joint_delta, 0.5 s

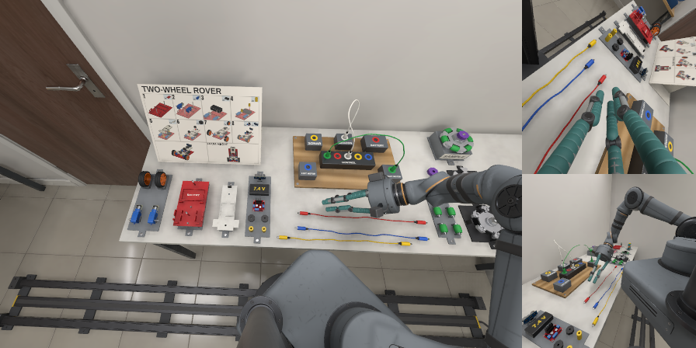R joints 59 -91 58 100 48 66 -81, 319 243 77, -49 58 -65, -42 49 76, 21. Torso joints 767. Base. Camera -17 215 781, 31 34 -89, 74 -68 0

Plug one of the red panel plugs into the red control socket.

R508422564505604454443500 B500500500
